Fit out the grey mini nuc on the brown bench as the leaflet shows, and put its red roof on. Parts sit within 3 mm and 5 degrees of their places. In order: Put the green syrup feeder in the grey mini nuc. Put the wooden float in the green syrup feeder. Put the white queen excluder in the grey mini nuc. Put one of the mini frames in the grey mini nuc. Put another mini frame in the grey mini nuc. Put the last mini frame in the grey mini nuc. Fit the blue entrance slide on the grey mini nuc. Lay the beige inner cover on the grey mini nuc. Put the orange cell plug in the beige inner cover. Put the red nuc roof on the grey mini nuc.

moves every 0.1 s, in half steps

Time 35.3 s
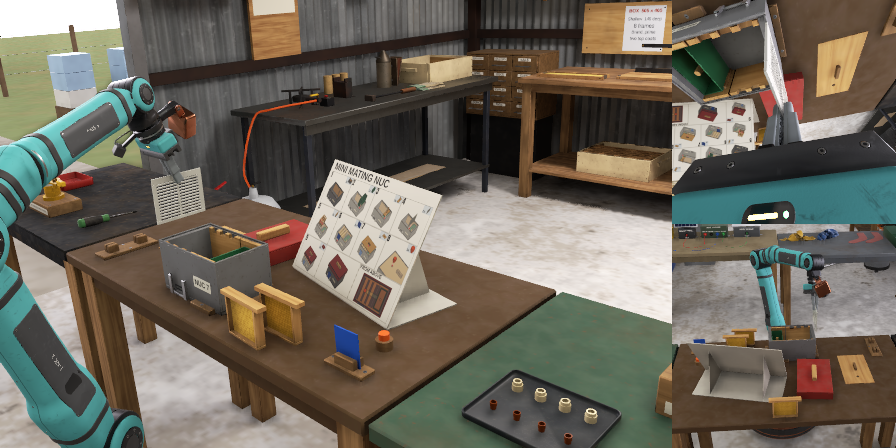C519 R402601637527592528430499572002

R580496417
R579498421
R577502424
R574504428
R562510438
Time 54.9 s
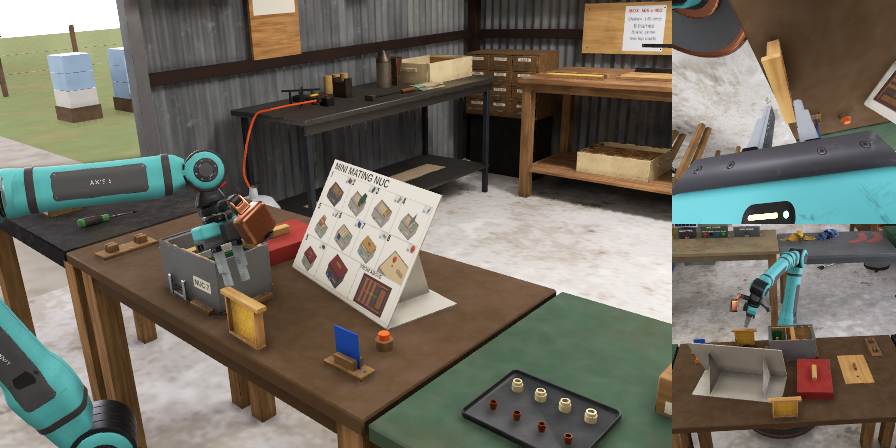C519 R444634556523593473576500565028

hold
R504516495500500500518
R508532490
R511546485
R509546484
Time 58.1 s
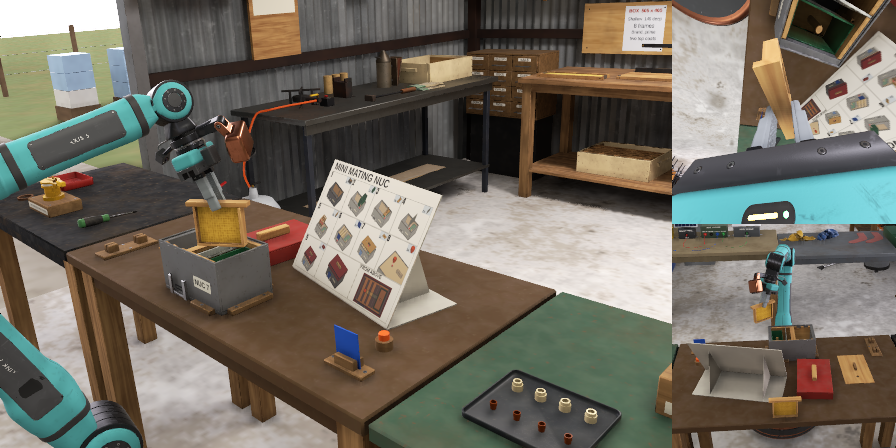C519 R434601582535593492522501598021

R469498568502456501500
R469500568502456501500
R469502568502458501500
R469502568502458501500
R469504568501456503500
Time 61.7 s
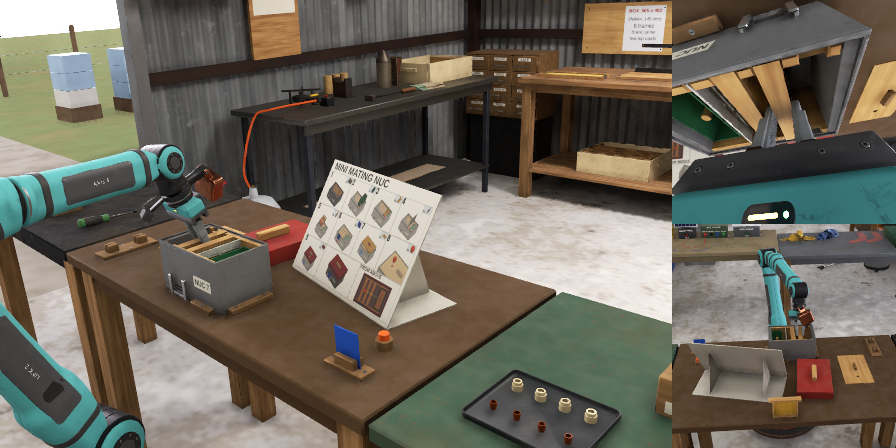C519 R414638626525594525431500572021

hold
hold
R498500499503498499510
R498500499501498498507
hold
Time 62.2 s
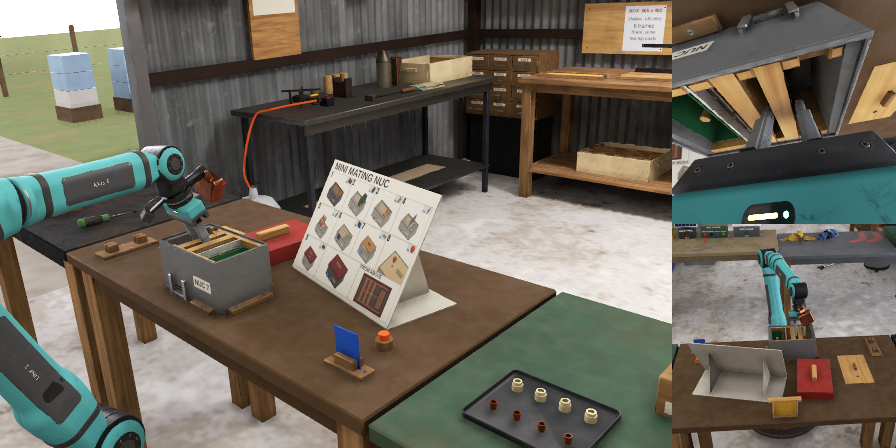C519 R414639626525593525430500572028

R500498500500500500500
hold
hold
hold
R498480499
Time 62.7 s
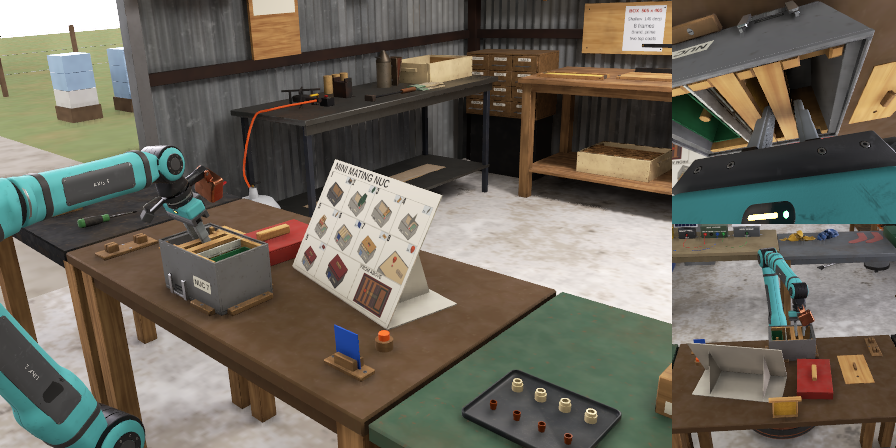C519 R414638626525593525430500572028

R498458499
R500426500
R504406501500502500500
R526404517500512500500
R551418536501524498500
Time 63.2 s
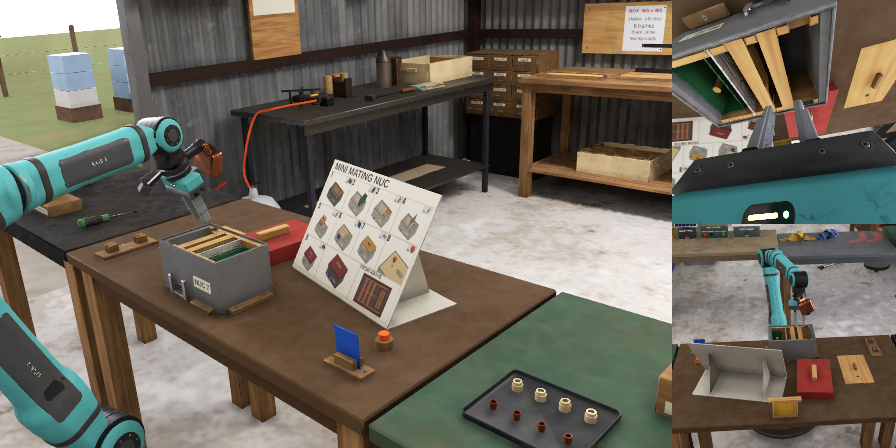C519 R415623626526593525432500573028

R577444555501536498500
R591462563501542498500
R596476567501544498500
R598482568501544498500
R596484567501544496500
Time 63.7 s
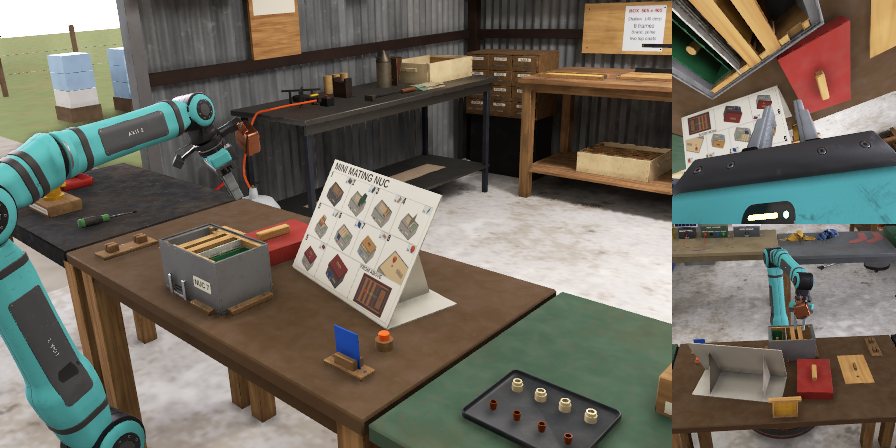C519 R437613642533593515461499592028

R595486565501544496500
R593486564501544496500
R593488564499544497500
R593490564499542497500
R593492564499542496500
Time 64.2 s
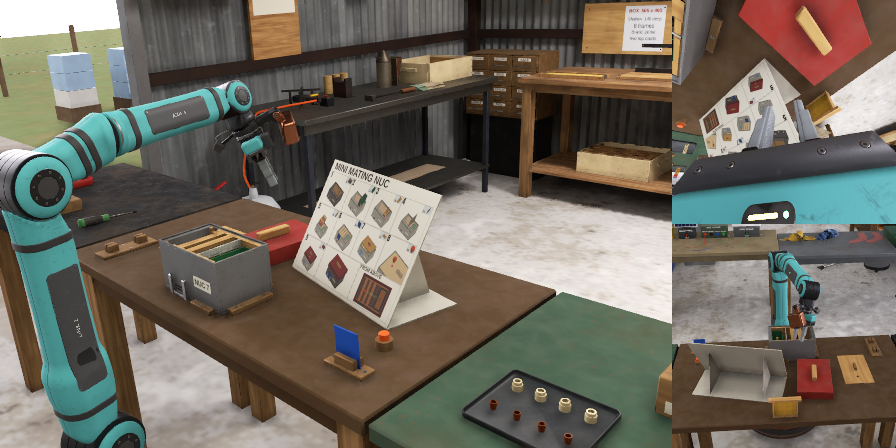C519 R459611658538593502495500600028

R593492562499544496500
R593492562499544496500
R595496565501544498500
R593500562501544498500
R593504562499544497500
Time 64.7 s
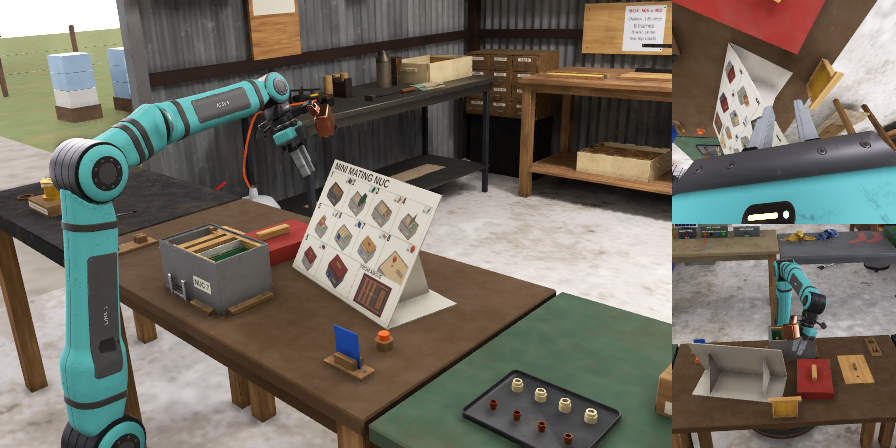C519 R481610672538592488531500595028

R594510560499542497500
R594516560499542497500
R595526556499542497500
R594540554499542497500
R592556547499540497500
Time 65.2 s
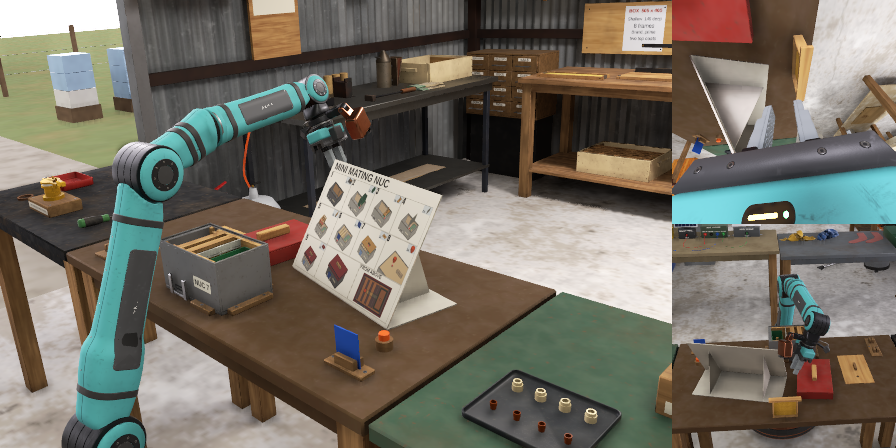C519 R503616686532591475561500579028

R577570534499532497500
R561576520499524497500
R538568506499514497500
R521556499
R510538495500502500500
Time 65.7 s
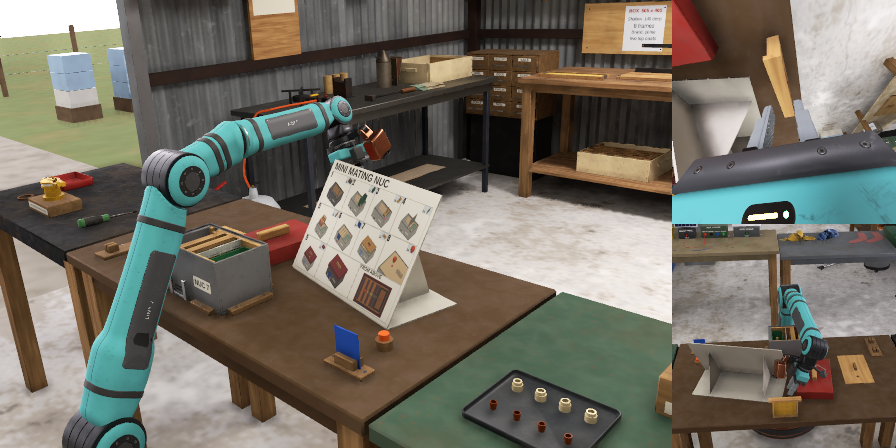C519 R514632690529591469572500570028

R503520497
R501508496
R499504497
hold
hold
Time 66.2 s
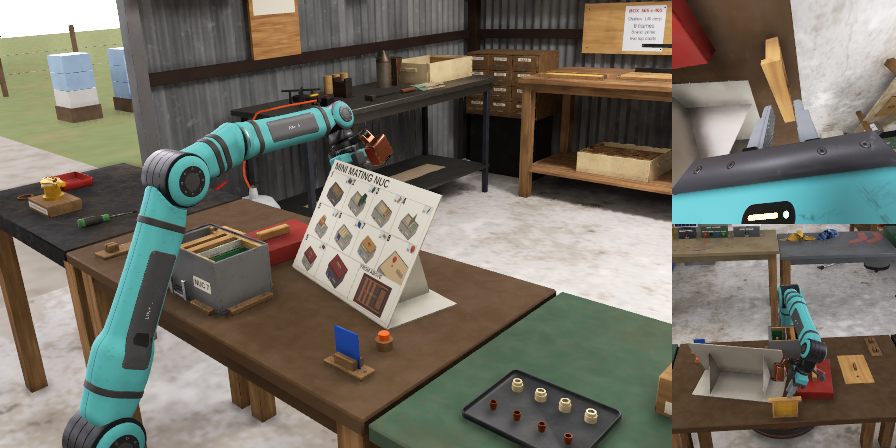C519 R514635690529591470572500569028

R498496499
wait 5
R499496497
hold
hold
R500508494500500500518
R506520489
R509532484
R511536485
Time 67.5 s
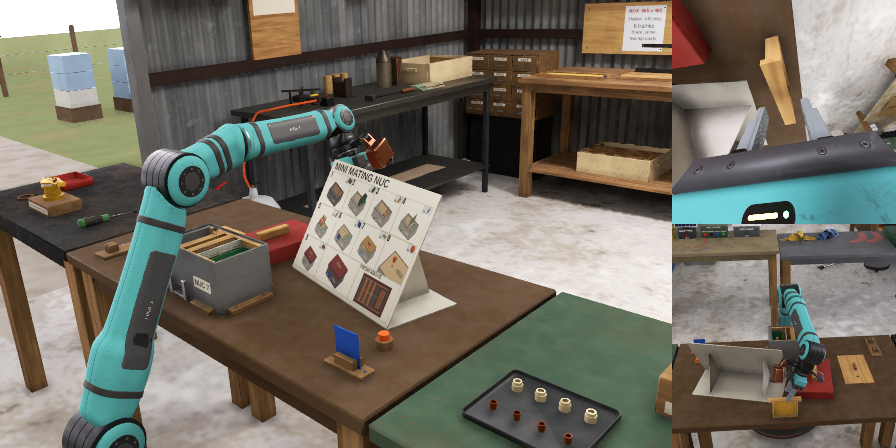C519 R515638688529591470572500569046

R509534486
R508528488
R505520491
R504510493
R501504496
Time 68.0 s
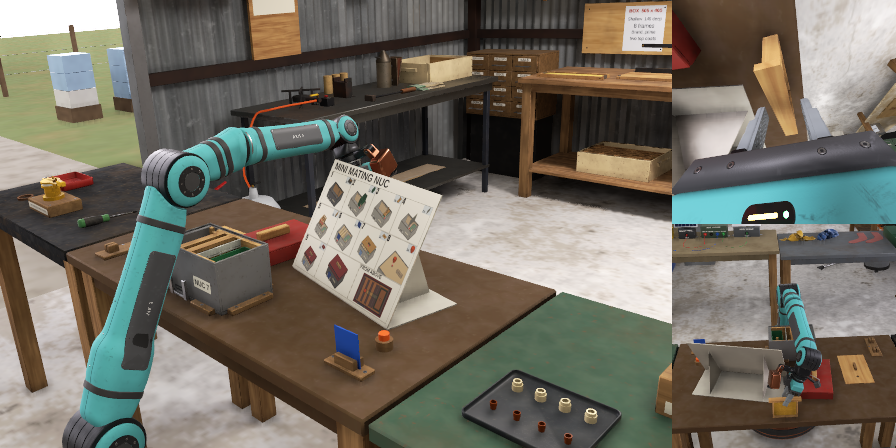C519 R517644686529591470572500569046

hold
hold
hold
R498498499500500500468
hold
hold
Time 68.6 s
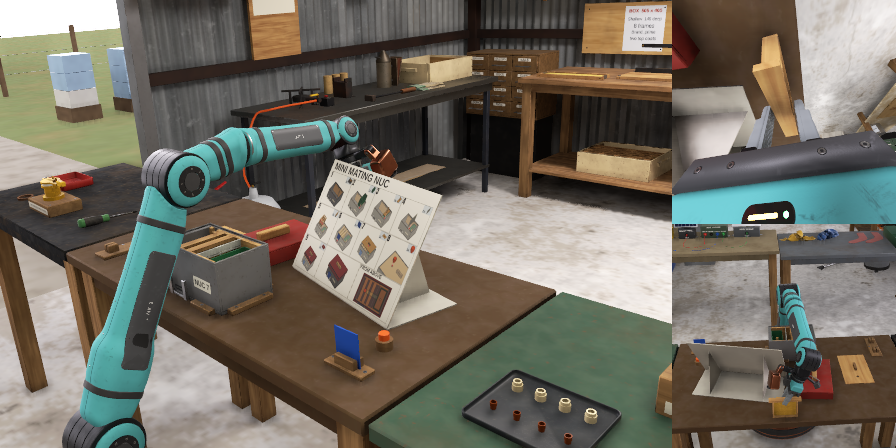C519 R517645686529591469572500569021

hold
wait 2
R496480499
R487462500500496500500
R465438503501486498500
R442424508501476498500
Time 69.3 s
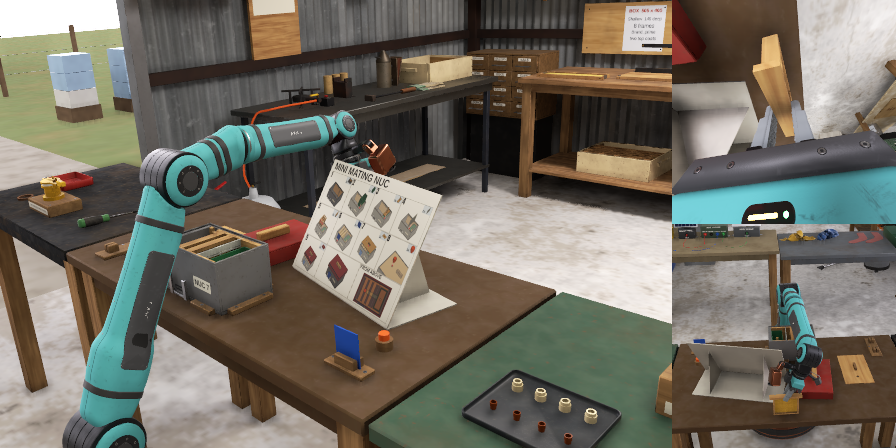C519 R515640686530591470570500572021

R420418512500468500500
R407420514500462500500
R401428507500458500500
R395432499502458501500
R393440486502458501500
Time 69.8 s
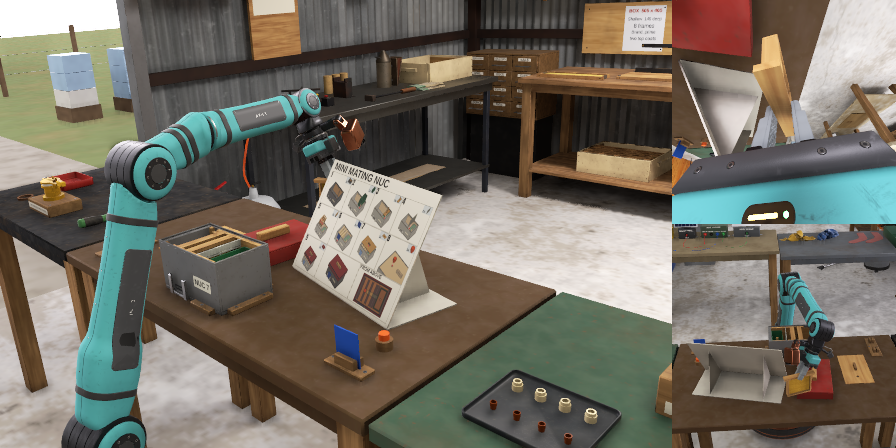C519 R495622689538590480545500589021

R393448473502458501500
R393456461500458500500
R394462451500458500500
R395468442499460502500
R397474437501460503500
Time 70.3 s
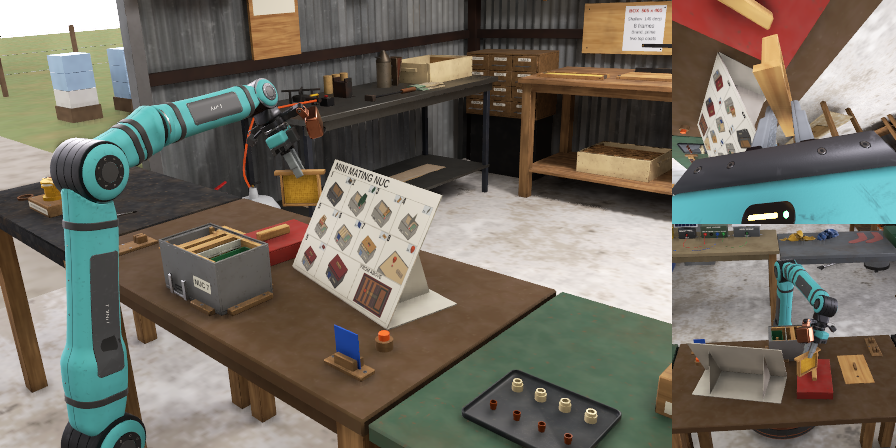C519 R470613680543590494513500599021

R396478432501462503500
R398478431500462500500
R399480429500462500500
R399480429500460500500
R400480425501462503500
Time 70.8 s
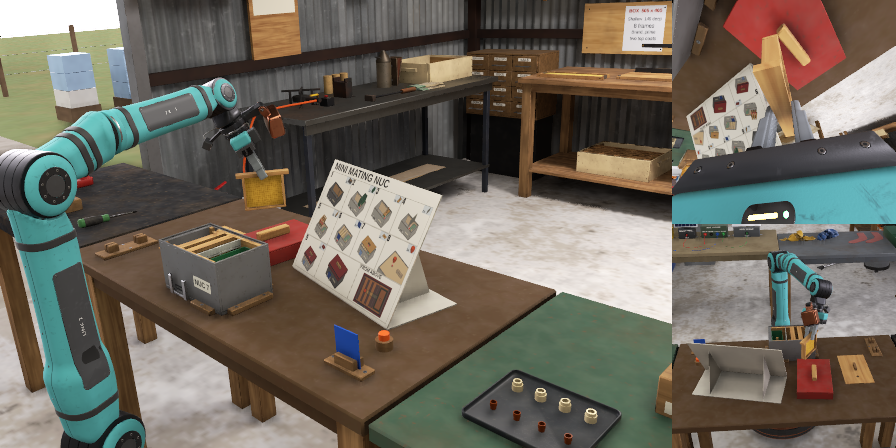C519 R447609664542590507482500598021

R400480425499462502500
R401480423499460502500
R401480423500460500500
R402480421502460501500
R406482421501460503500
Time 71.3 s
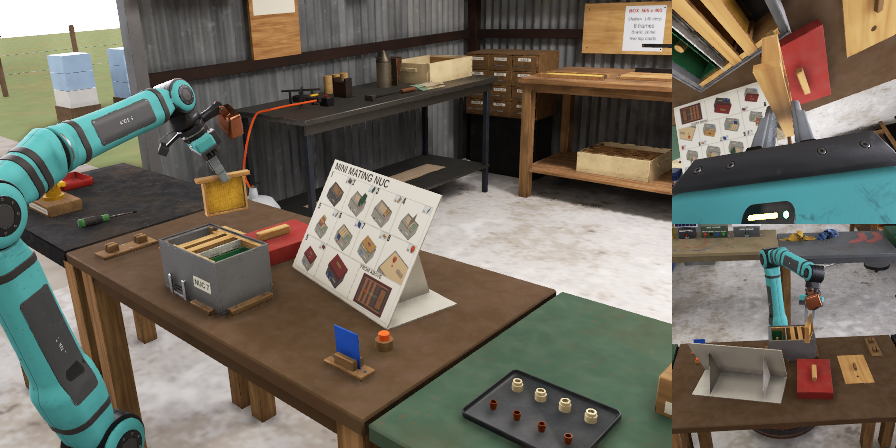C519 R424604647538590520452500588021

R411488425499460502500
R419496431499464502500
R439510448500472500500
R459520464499482502500
R480522483
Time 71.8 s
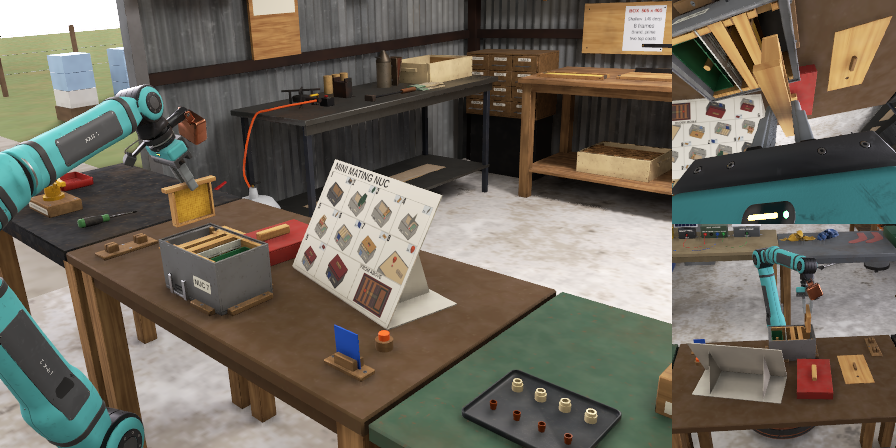C519 R408605633531590529431500573021

R492514493
R498508499500500500500
hold
R500502500
hold
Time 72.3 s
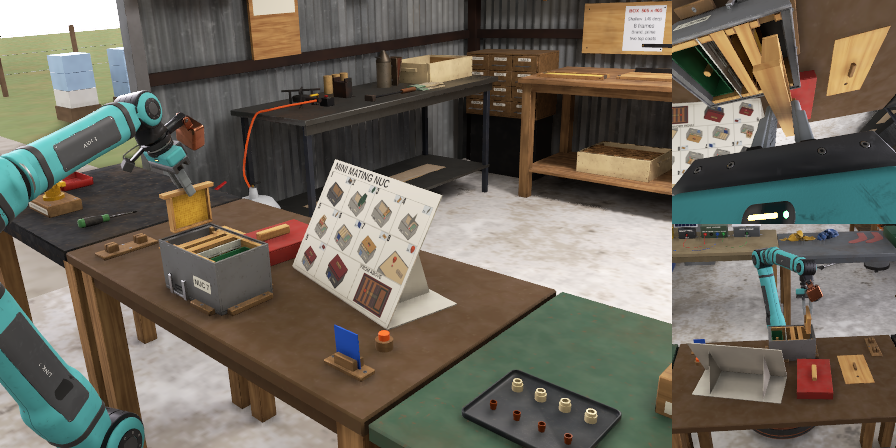C519 R407607632530591529431500572021

hold
hold
R498512499
R498530499
R498554499
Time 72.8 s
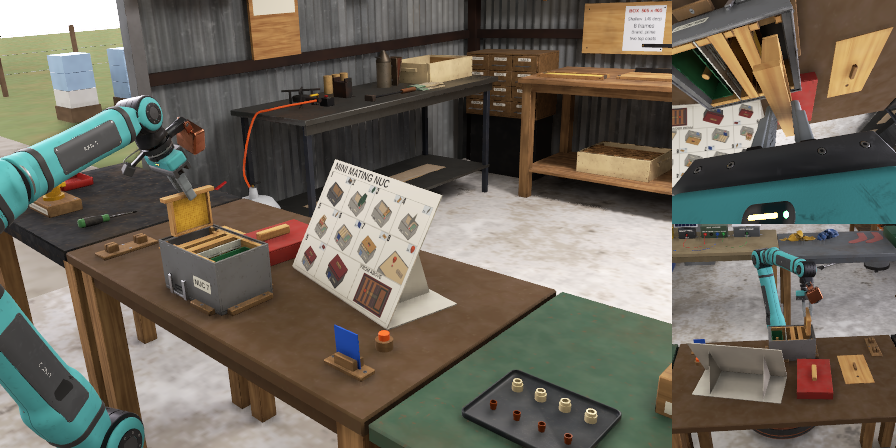C519 R407610633530591529431500572021

R499572497
R500584500
R500590500
R498582499
R499566497
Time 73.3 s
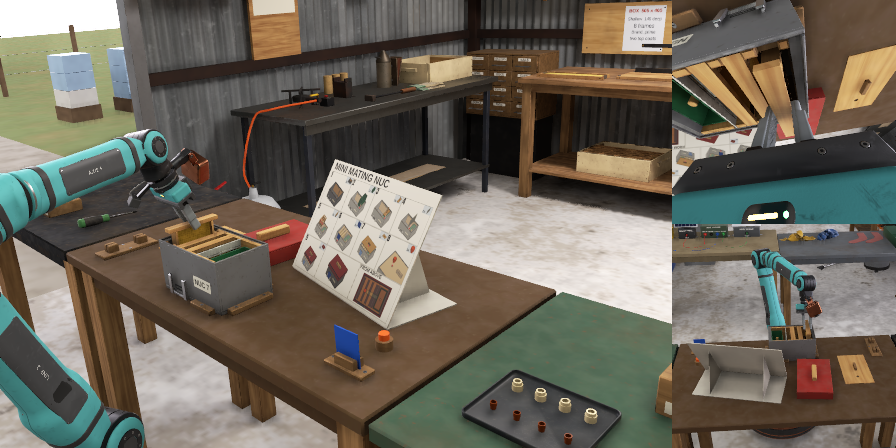C519 R407629633530591529431500572021

R499544497
R498528499
R498518499
R498514499
R498512499
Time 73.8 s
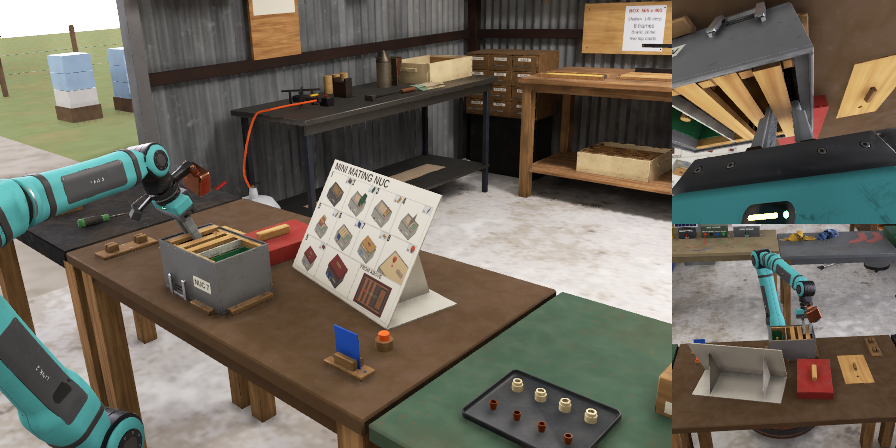C519 R407637632530591529431500572021

R498512499
hold
hold
hold
R500498500498500499510
R500498500498500499504
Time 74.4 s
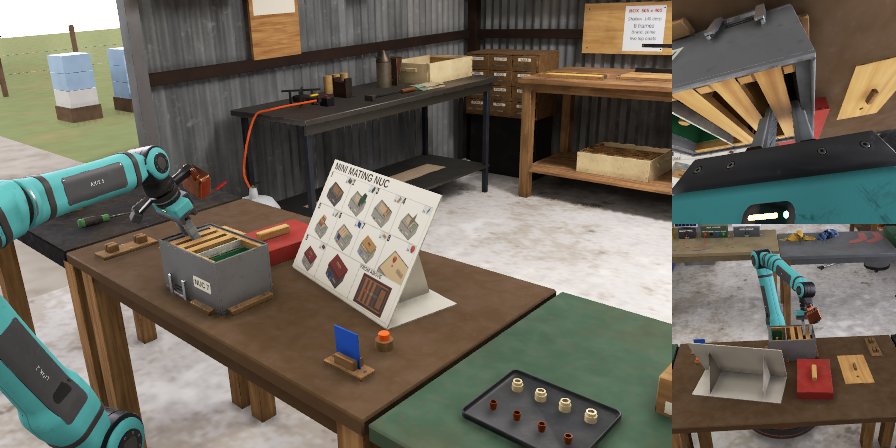C519 R407638632530591529431500572027

hold
R498500499
hold
hold
hold
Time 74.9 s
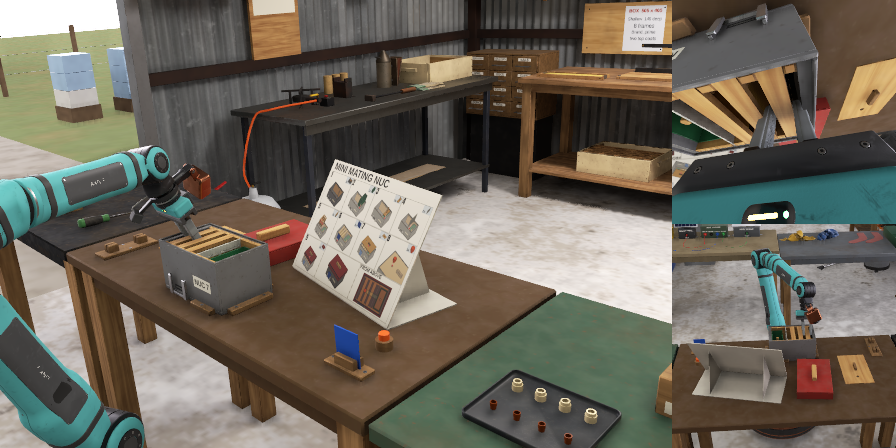C519 R407638632530591528431501572025

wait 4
R500500500
hold
hold
hold
R498480499
R498456499
R498422499
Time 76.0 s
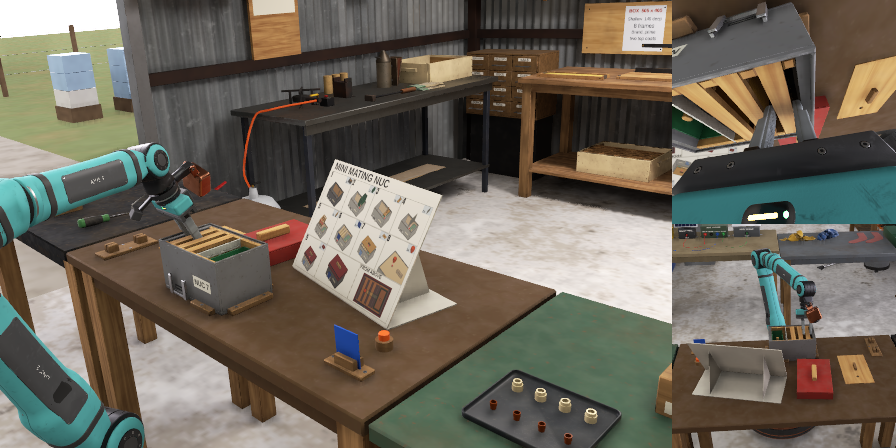C519 R407635632530591528431501572025

R504402495
R523410470
R545434439499500502500
R558464420
R559484416497500503500
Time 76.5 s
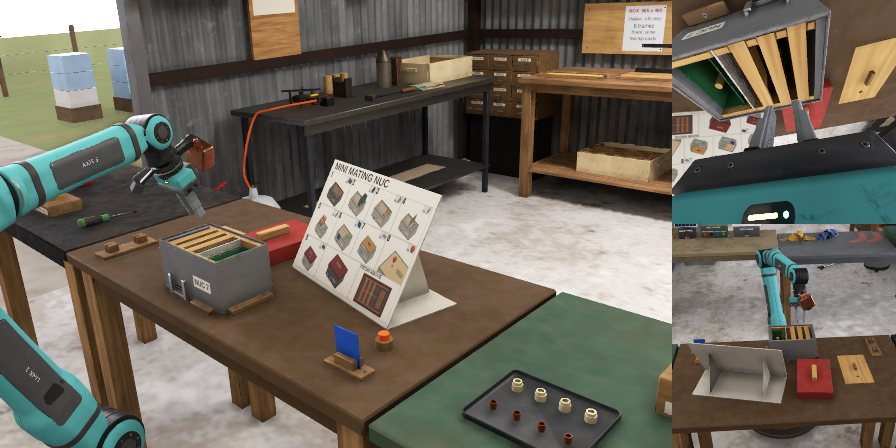C519 R412619626530591529431500572025

R558498418
R560502419496500501500
R560506421496500501500
R558508420
R558510420497502503500
